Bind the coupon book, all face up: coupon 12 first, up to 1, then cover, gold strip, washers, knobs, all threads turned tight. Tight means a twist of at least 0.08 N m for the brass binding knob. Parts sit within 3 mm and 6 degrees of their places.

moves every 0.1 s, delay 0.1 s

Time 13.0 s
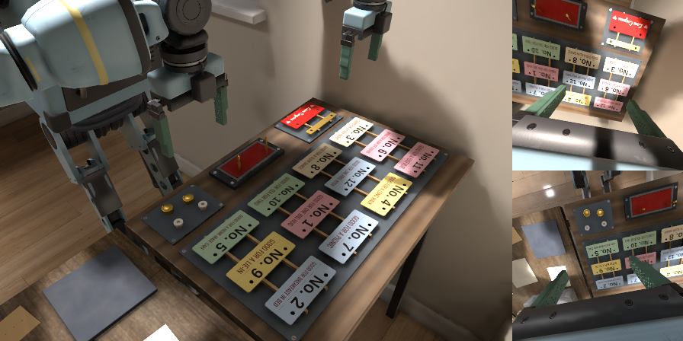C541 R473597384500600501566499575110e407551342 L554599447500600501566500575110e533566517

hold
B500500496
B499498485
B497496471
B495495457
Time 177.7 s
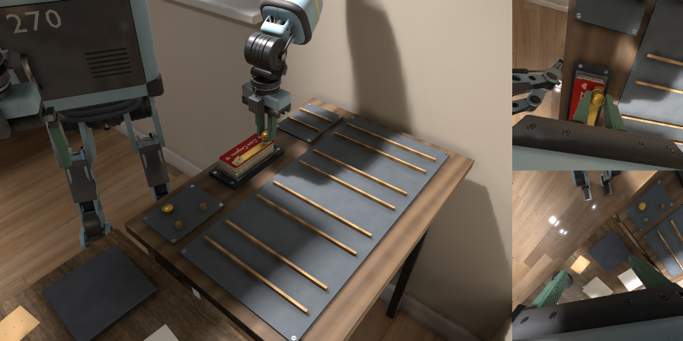C541 R411597362501600500595499532110e333551359 L503643448500600501575500434024e537548504

L500504499
L500505500
L500505501
L500504500
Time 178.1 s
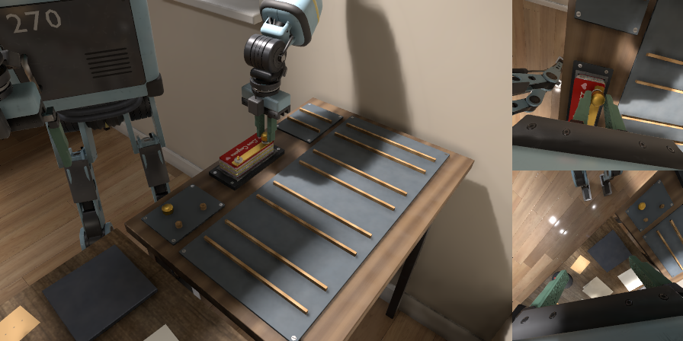C541 R411597362501600500595499532110e333551359 L503645448500600501575500434024e537549504

hold
L500500500
hold
hold
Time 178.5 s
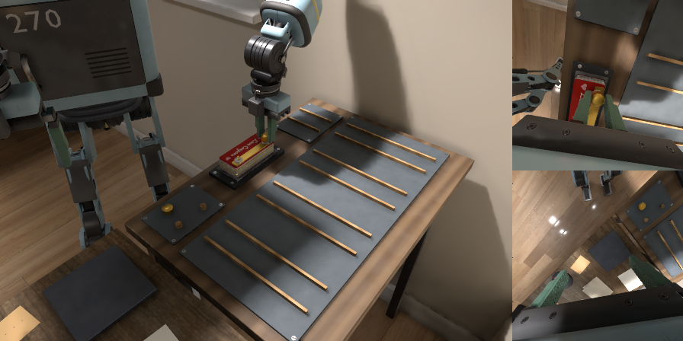C541 R411597362501600500595499532110e333551359 L503645448500600501575500434024e537549504

hold
hold
hold
L500500500500515500500
L499500500500531500500
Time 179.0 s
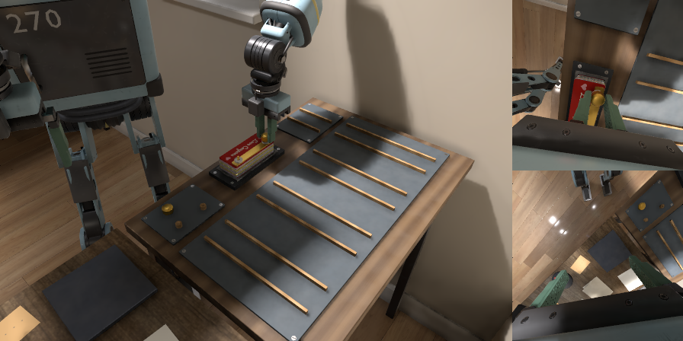C541 R411597362501600500595499532110e333551359 L503645448500600501569500428024e537549504

L500500500500542500500
L500500500500547500500
L500500500500549500500
L500500500500549500500
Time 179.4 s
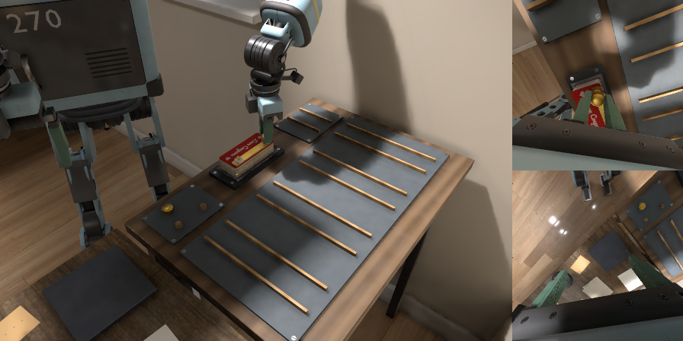C541 R411597362501600500595499532110e333551359 L503645448501600501510501400024e537549504

L500500500500549500500
L500500500501549500500
L500500500501549500500
L500500500500549500500
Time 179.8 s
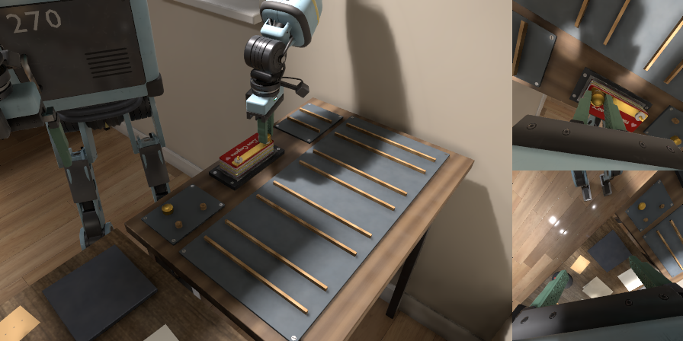C541 R411597362501600500595499532110e333551359 L503645448500600501441501419024e537549504

L500500500500549500500
L499500500501550500500
L500500500501550500500
L500500500500548500500
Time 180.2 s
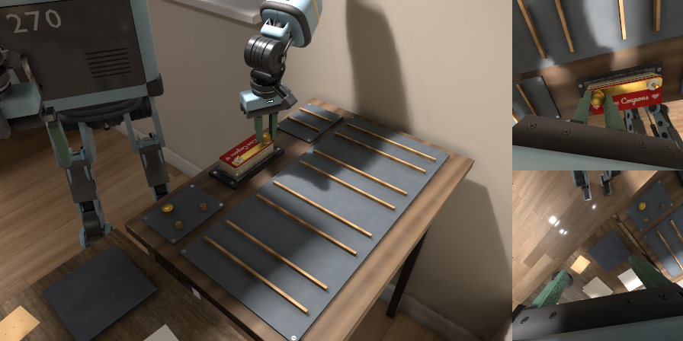C541 R411597362501600500595499532110e333551359 L503645448500600501402501479024e537549504

L500500500500544500500
L500500500500538500510
L500500500500523500500
hold
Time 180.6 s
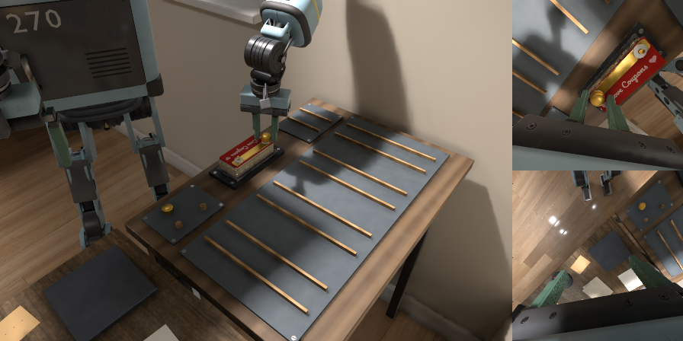C541 R411597362501600500595499532110e333551359 L503645448500600501405500531034e537549504

hold
L500501500500497500500
L500500500500482500500
L500500500500466500500
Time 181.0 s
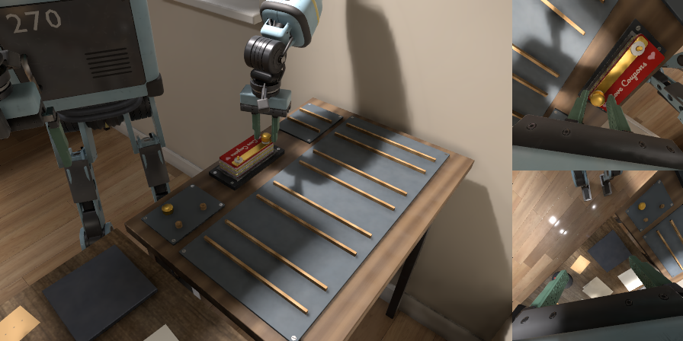C541 R411597362501600500595499532110e333551359 L503645448500600501402500521034e537549504

L500500500500454500500
L500500500500447500500
L500500500500444500500
L500500500500443500500
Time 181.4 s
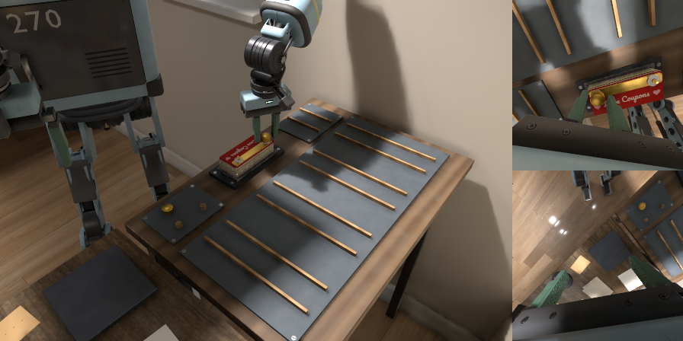C541 R411597362501600500595499532110e333551359 L503645448500600501413501450034e537549504

L500500500500443500500
L500500500500443499500
L500500500500443499500
L499500500499443500500
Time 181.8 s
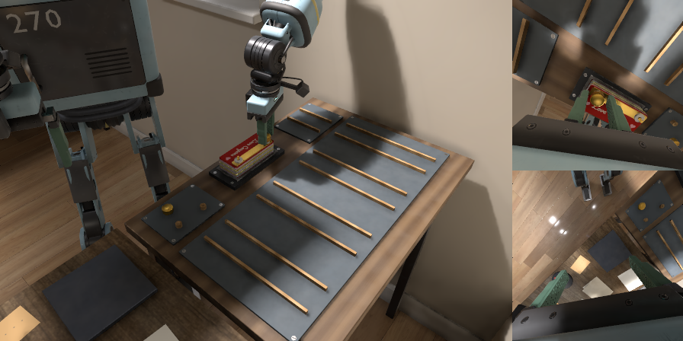C541 R411597362501600500595499532110e333551359 L503645448501600501480501402034e537550504

L500500500499444500500
L500500500500444500500
L500500500500444500500
L500500500500443500500
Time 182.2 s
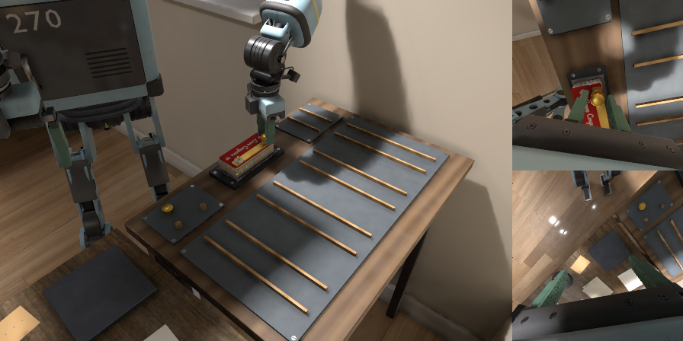C541 R411597362501600500595499532110e333551359 L503645448501600501559500419034e537550504

L500500500500443500500
L500500500500443500500
L500500500499444500500
L500500500499444500500
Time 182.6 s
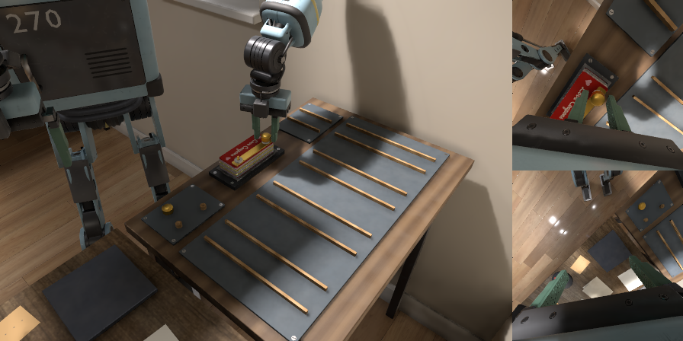C541 R411597362501600500595499532110e333551359 L503645448501600501599499489034e537550504

L500500500500443500500
L500500500500443500500
L500500500500444500500
L500500500500444500500
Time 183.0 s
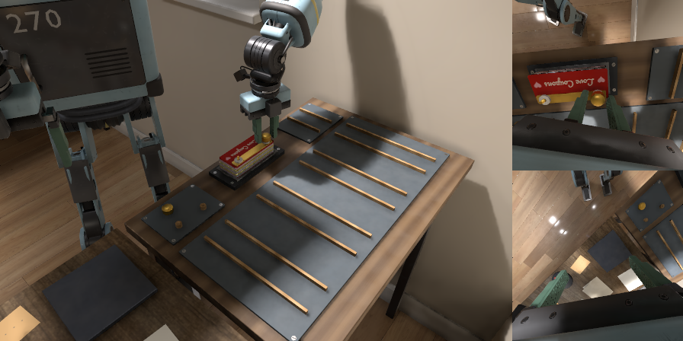C541 R411597362501600500595499532110e333551359 L503645448501600501575499567034e537550504

L500500500499443500500
L500500500499443500500
L500500500500444500500
L500500500500445500500
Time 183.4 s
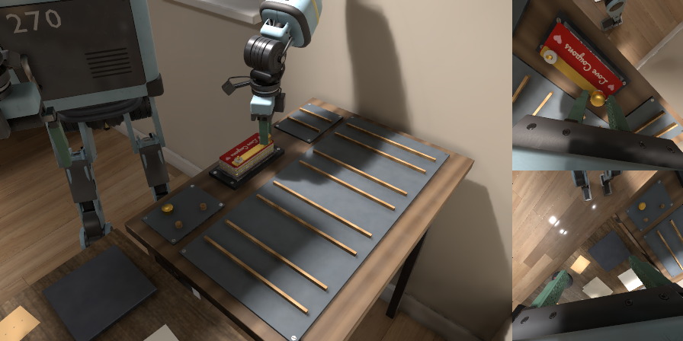C541 R411597362501600500595499532110e333551359 L503645448501600501501499600034e537550504

L500500500500449500500
L500500500499457500500
L500500500500475500500
L500500501500491500500
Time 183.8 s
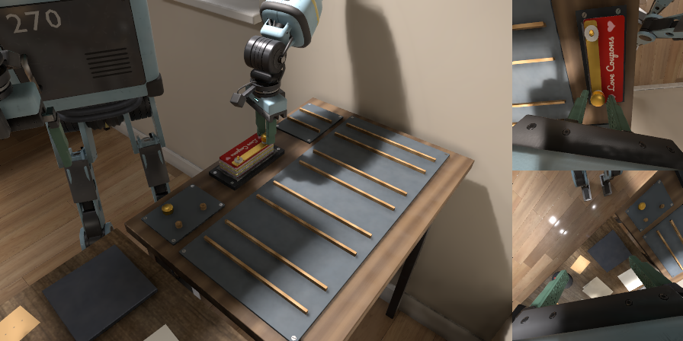C541 R411597362501600500595499532110e333551359 L503645448500600501444499583034e537550504

L500500500
L500500500500500500482
hold
L500500500
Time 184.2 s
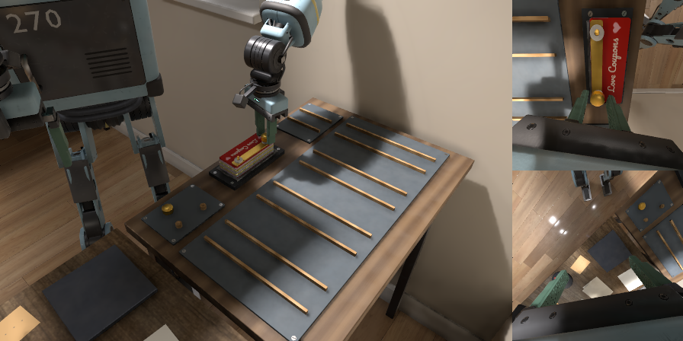C541 R411597362501600500595499532110e333551359 L503645448500600501443500582025e537550504

hold
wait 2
L500500500500518500500
L500500500500536500500
L500500500500548500500
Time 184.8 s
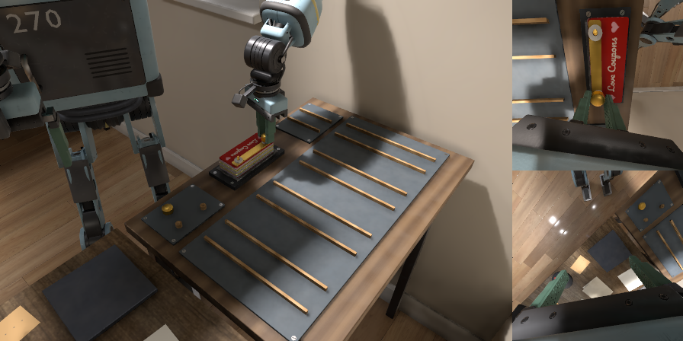C541 R411597362501600500595499532110e333551359 L503645448501600501458500591024e537550504

L500500500500553500500
L500500500500556500500
L500500500501556500500
L500500500501556500500
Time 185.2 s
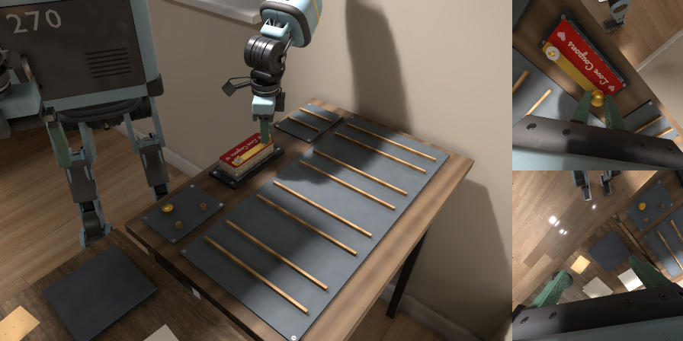C541 R411597362501600500595499532110e333551359 L503645448500600500534499594024e537549504

L500500500500557500500
L500500500500557500500
L500500500501557500500
L500500500501556500500
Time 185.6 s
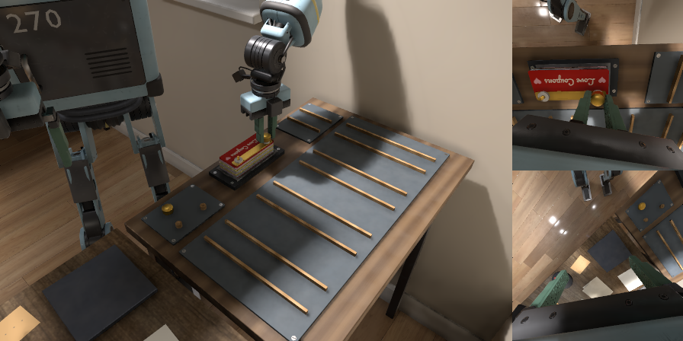C541 R411597362501600500595499532110e333551359 L503645448500600501593500537024e537549504

L500500500500556500500
L500500500500557500500
L500500500500557500500
L500500500500557500500
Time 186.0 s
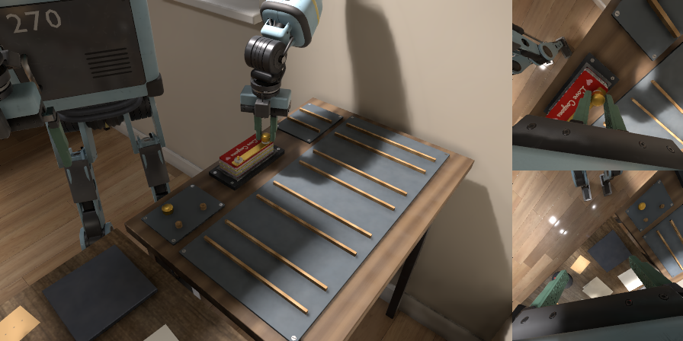C541 R411597362501600500595499532110e333551359 L503645448500600501590500456024e537549504

L500500500500556500500
L500500500500556500500
L500500500500557500500
L500500500500557499500
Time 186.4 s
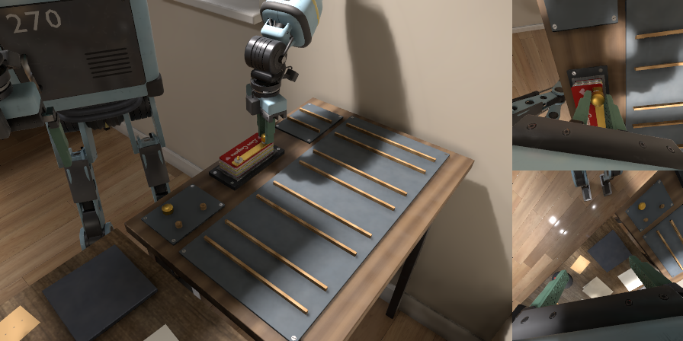C541 R411597362501600500595499532110e333551359 L503645448500600501528501404024e537549504

L500500500500556499500
L500500500501556500500
L500500500501557500500
L500500500500557500500
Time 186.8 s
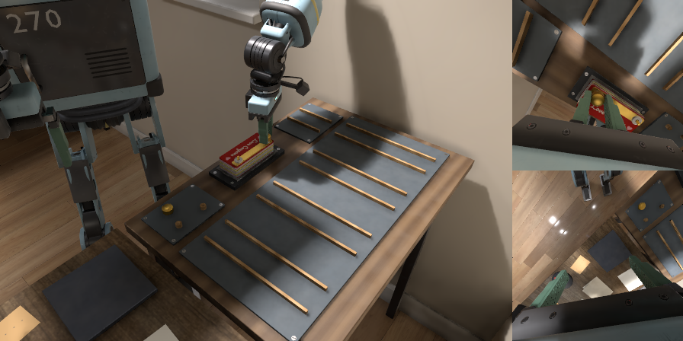C541 R411597362501600500595499532110e333551359 L503645448500600501448501415024e537550504

L499500500500557500500
L500500500501556500500
L500500500501555500500
L500500500500551500500
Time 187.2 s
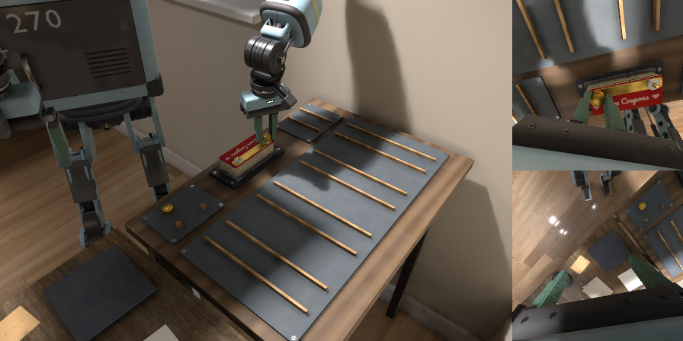C541 R411597362501600500595499532110e333551359 L503645448500600501402501481024e537550504

L500500500500543500510
L500500500500526500509
hold
hold
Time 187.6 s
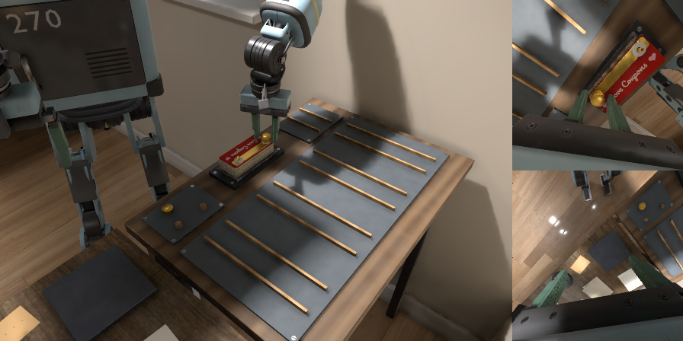C541 R411597362501600500595499532110e333551359 L503645448500600501405500532033e537550504

L500500500500497500500
L500500500500482500500
L500500500500466500500
L500500500500454500500
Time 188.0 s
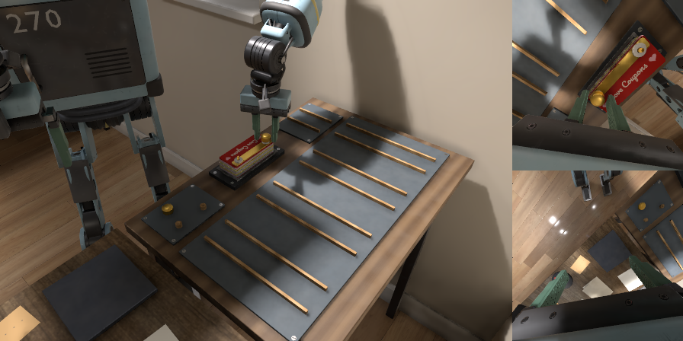C541 R411597362501600500595499532110e333551359 L503645448500600501401500515033e537550504

L500500500500447500500
L500500500500444500500
L500500500500443500500
L500500500500443500500
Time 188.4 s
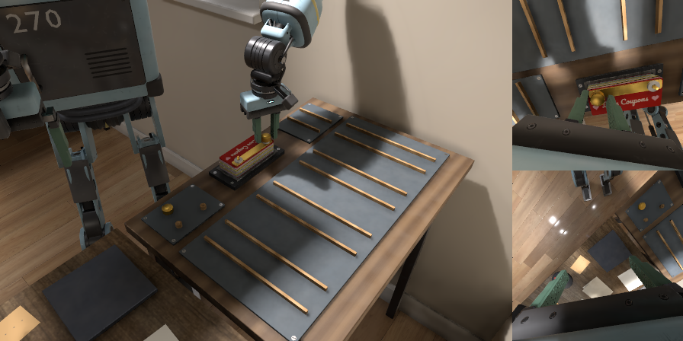C541 R411597362501600500595499532110e333551359 L503645448500600501419501441033e537550504

L500500500500443499500
L500500500500444499500
L499500500499444500500
L500500500499443500500
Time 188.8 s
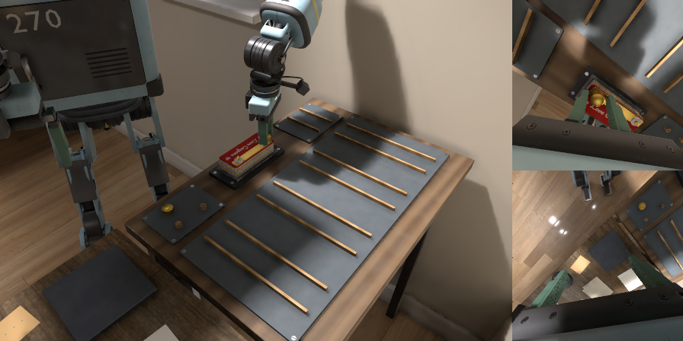C541 R411597362501600500595499532110e333551359 L503645448501600501490501401033e537550504

L500500500500443500500
L500500500500444500500
L500500500500444500500
L500500500500443500500
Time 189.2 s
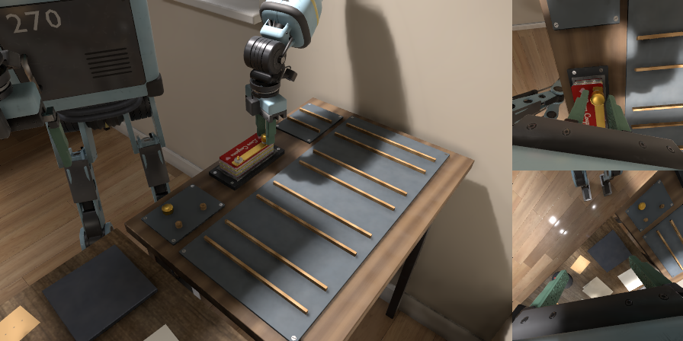C541 R411597362501600500595499532110e333551359 L503645448501600501567500425033e537550504

L500500500500443500500
L500500500499444500500
L500500500499444500500
L500500500500443500500
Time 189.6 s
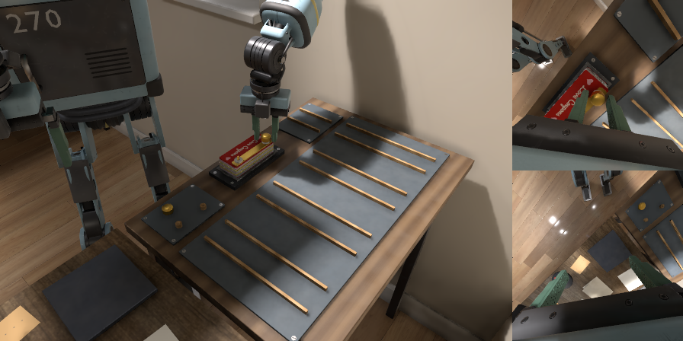C541 R411597362501600500595499532110e333551359 L503645448501600501600499500033e537550504

L500500500500443500500
L500500500500444500500
L500500500499444500500
L500500500499443500500
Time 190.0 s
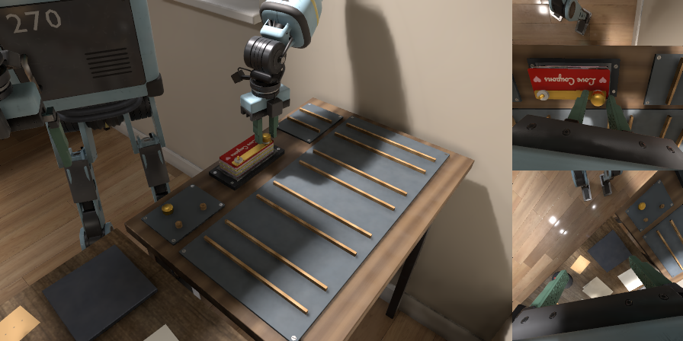C541 R411597362501600500595499532110e333551359 L503645448501600501567499574033e537550504

L500500500500443500500
L500500500500444500500
L500501500500445500500
L500500500499449500500
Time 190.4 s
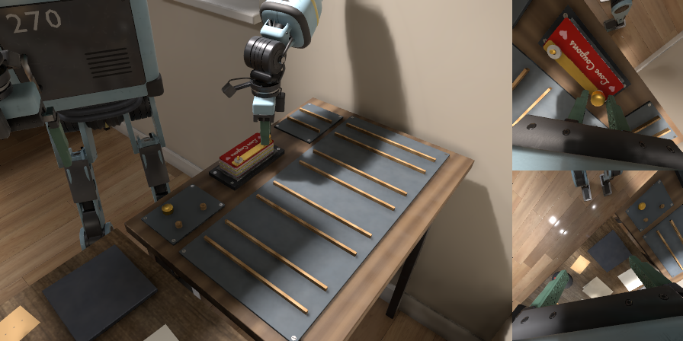C541 R411597362501600500595499532110e333551359 L503645448501600501491499600033e537550504

L500500500499457500500
L500500500500474500500
hold
L500500500
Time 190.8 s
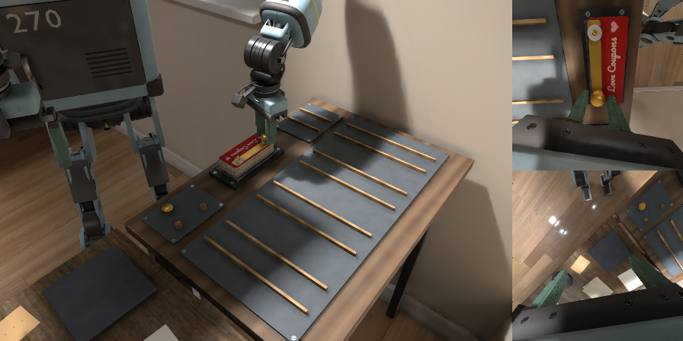C541 R411597362501600500595499532110e333551359 L503645448501600501443500582033e537550504

L500500500500500500482
hold
hold
hold
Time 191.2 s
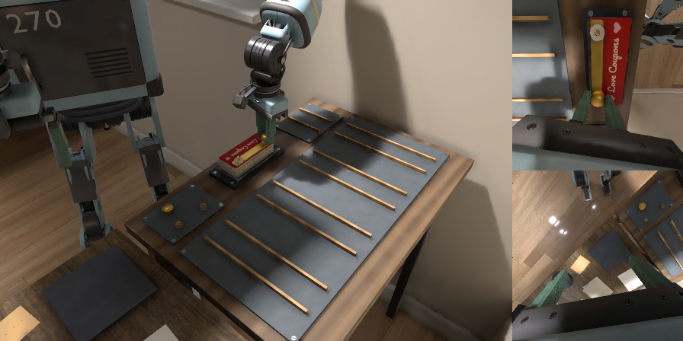C541 R411597362501600500595499532110e333551359 L503645448501600501443500582024e537550504

hold
hold
L500500500500518500500
L500500500500536500500
L500500500500548500500
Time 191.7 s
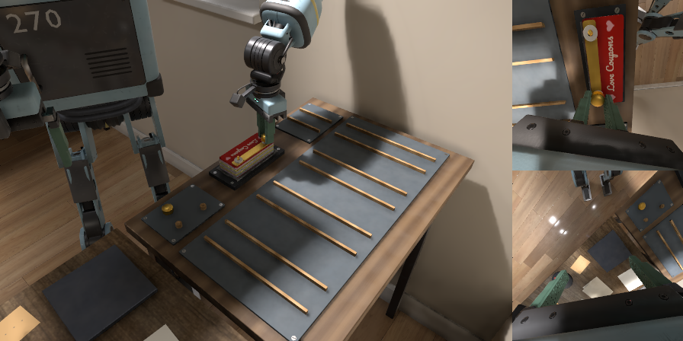C541 R411597362501600500595499532110e333551359 L503645448501600501466499594024e537550504

L500500500500553500500
L500500500500556500500
L500500500501557500500
L500500500501557500500
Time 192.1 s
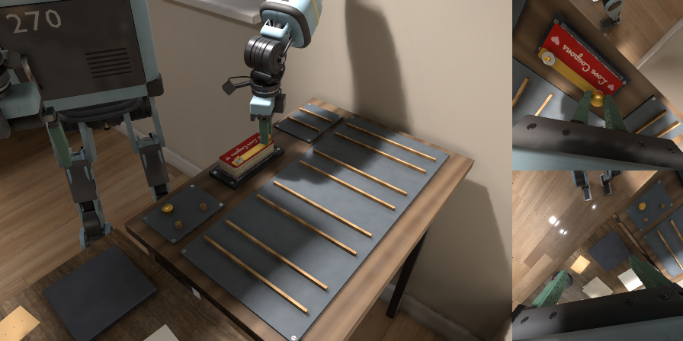C541 R411597362501600500595499532110e333551359 L503645448501600501544499590024e537550504

L500500500500557500500
L500500500500556500500
L500500500501556500500
L499500500501557500500
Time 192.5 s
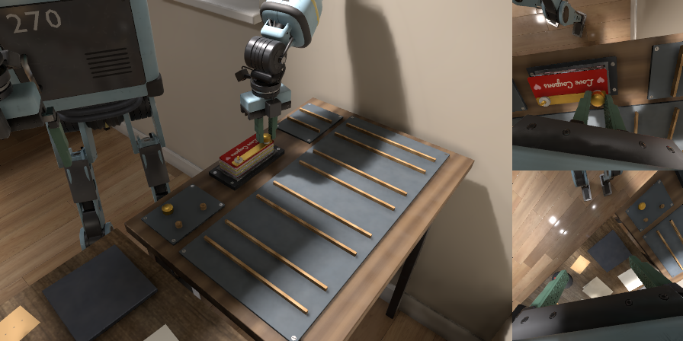C541 R411597362501600500595499532110e333551359 L503645448500600501596500528024e537550504

L499500500501557500500
L499500500500557500500
L500500500500556500500
L500500500500556500500
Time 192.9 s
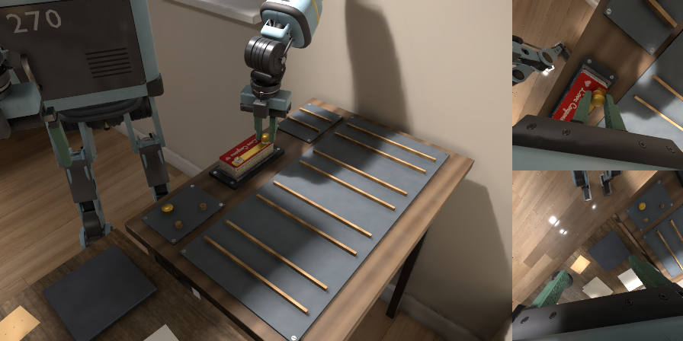C541 R411597362501600500595499532110e333551359 L503645448500600501585500447024e537550504

L500500500500557500500
L500500500500557500500
L500500500500556500500
L500500500500556500500
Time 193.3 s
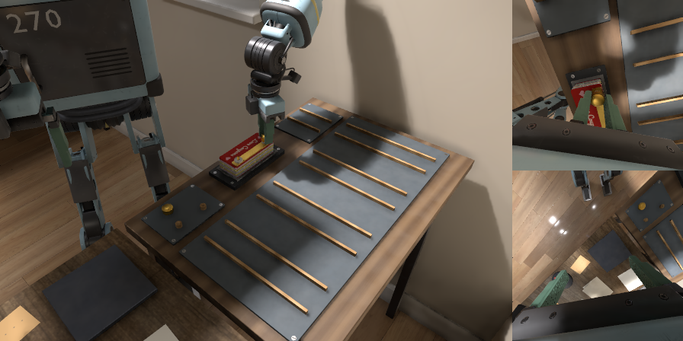C541 R411597362501600500595499532110e333551359 L503645448500600501518501402024e537550504

L500500500500557500500
L500500500500557500500
L500500500500557499500
L500500500500557499500
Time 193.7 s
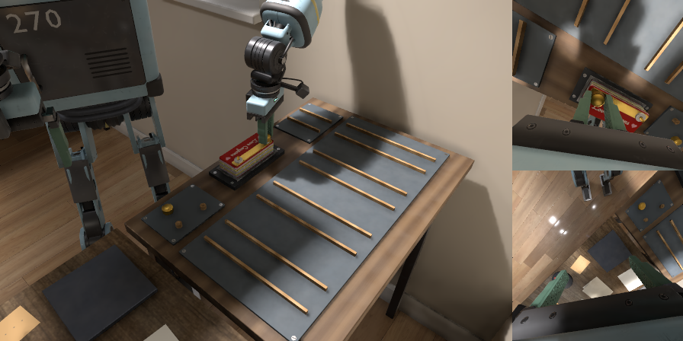C541 R411597362501600500595499532110e333551359 L503645448500600501439501421024e537550504

L500500500501557500500
L500500500501556500500
L500500500500555500500
L500500500500551500500
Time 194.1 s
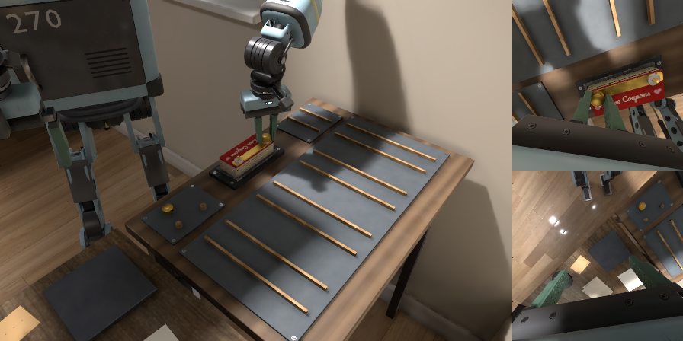C541 R411597362501600500595499532110e333551359 L503646448500600501400500491024e537550504

L500500500500543500510
L500500500500526500500
hold
hold
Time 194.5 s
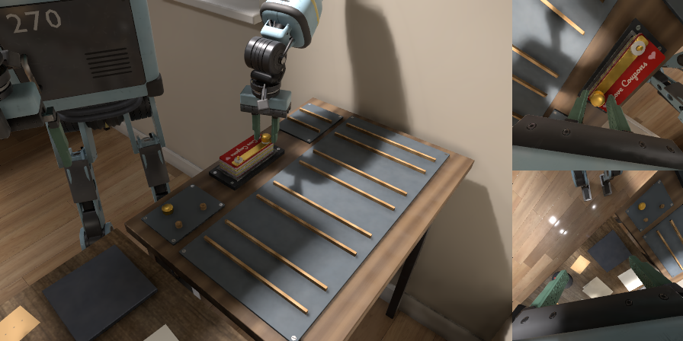C541 R411597362501600500595499532110e333551359 L503646448500600501405500532034e537550504

L500500500500497500500
L500500500500482500500
L500500500500466500500
L500500500500453500500
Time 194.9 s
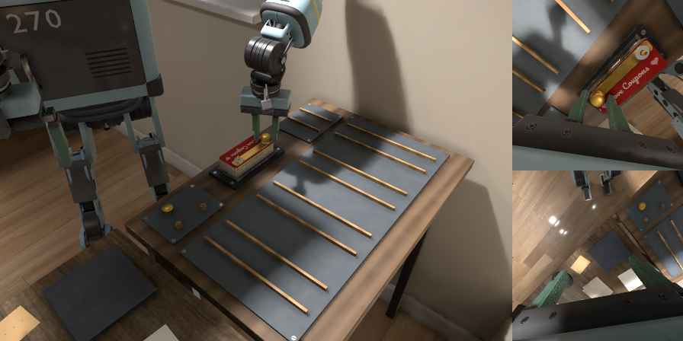C541 R411597362501600500595499532110e333551359 L503646448500600501400500507034e537550504

L500500500500447500500
L500500500500444500500
L500500500500443500500
L500500500500444500500
